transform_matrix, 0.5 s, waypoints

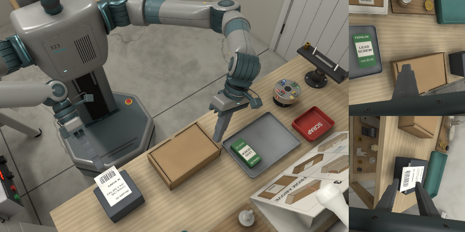R 590 -114 113, 74 6 -67, 67 5 74, 42. L 729 251 136, 18 -39 -90, 6 -91 40, 0. Base. Camera 1053 -74 983, -47 25 -85, 52 85 -4
right matrix: -0.076 0.665 0.742 0.590 0.997 0.050 0.058 -0.114 0.001 0.745 -0.667 0.113; gripper: 0.042
left matrix: 0.982 0.057 0.183 0.729 0.125 -0.913 -0.387 0.251 0.145 0.403 -0.904 0.136; gripper: 0.000
base: 0.000 0.000 0.000

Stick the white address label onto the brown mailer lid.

right matrix: -0.081 0.666 0.742 0.622 0.997 0.053 0.062 -0.110 0.002 0.744 -0.668 0.094
left matrix: 0.982 0.056 0.182 0.729 0.124 -0.913 -0.387 0.251 0.145 0.403 -0.904 0.136
